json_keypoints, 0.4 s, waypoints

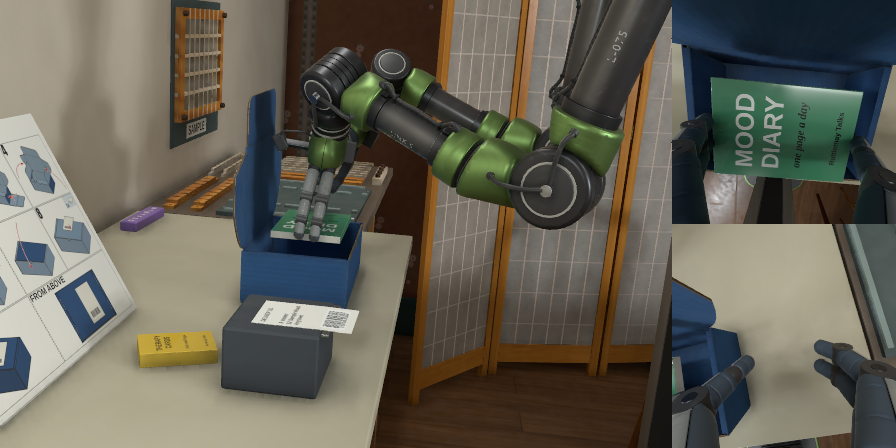R 527 -224 919, 41 1 -91, -13 -99 -7, 65, tips 0 -41 145, 12 41 147, -12 40 147. L 507 -4 906, 12 0 -99, 1 -100 0, 126, tips 0 80 142, 12 -80 143, -12 -80 143. Base. Camera 324 1221 1209, 12 -96 -24, -99 -14 6
{"right": {"points": [478.5, -224.8, 1029.0, 533.1, -181.8, 922.4, 521.9, -265.4, 916.5], "thumb": [0.0, -41.2, 145.5], "index": [11.5, 40.5, 146.6], "middle": [-11.5, 40.2, 146.5]}, "left": {"points": [492.9, -4.4, 1024.8, 508.0, -77.3, 905.7, 506.3, 68.8, 905.7], "thumb": [0.0, 79.9, 142.5], "index": [11.5, -79.8, 143.4], "middle": [-11.5, -80.3, 143.1]}, "base": [0.0, 0.0, 0.000]}

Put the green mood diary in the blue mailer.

{"right": {"points": [478.4, -224.6, 1029.1, 533.0, -181.3, 922.5, 521.7, -265.7, 916.6], "thumb": [0.0, -41.3, 145.4], "index": [11.5, 41.0, 146.6], "middle": [-11.5, 40.6, 146.5]}, "left": {"points": [492.5, -4.3, 965.0, 507.8, -77.3, 845.9, 505.9, 68.8, 845.8], "thumb": [0.0, 59.2, 149.4], "index": [11.5, -63.2, 149.7], "middle": [-11.5, -63.3, 149.5]}, "base": [0.0, -0.1, 0.000]}
